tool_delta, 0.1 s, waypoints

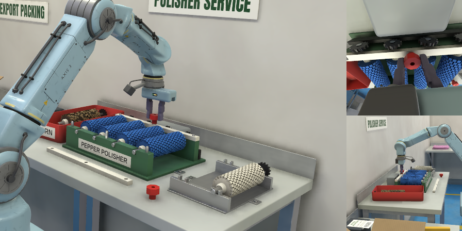R -47 303 1330, 1 100 1, 84 0 -54, 30. Camera 404, 2 22 98, 100 -7 0

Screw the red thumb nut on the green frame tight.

R509503500500500577471
